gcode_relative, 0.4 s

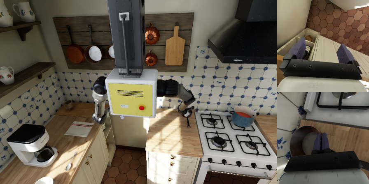R 539 -489 51, 40 -64 -66, -91 -38 -18, 3. L 420 243 79, 6 -12 -99, -97 -24 -3, 94. Base. Camera -821 -196 1178, 83 17 -53, 17 -98 -5

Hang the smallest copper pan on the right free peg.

T1 G91 G1 X-5.8 Y4.4 Z27.4 A0.0 B0.0 C0.0 S0.0
